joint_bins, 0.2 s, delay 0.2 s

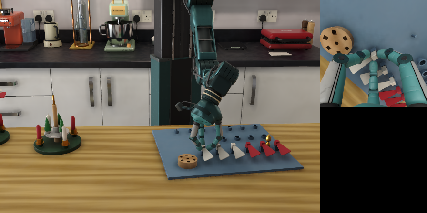R joints 18 34 77 -34 -91 -131, 533 -219 49, -8 0 -100, -25 97 2, 19, tips 0 -17 152, 15 9 152, -15 9 152. Torso joints 702. Base. Camera 1501 -803 600, -86 38 -35, 40 92 1

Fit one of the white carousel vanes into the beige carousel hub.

128 128 128 128 128 128 0 128 128 127 127 128 127 129 127 127 128 128 128 128
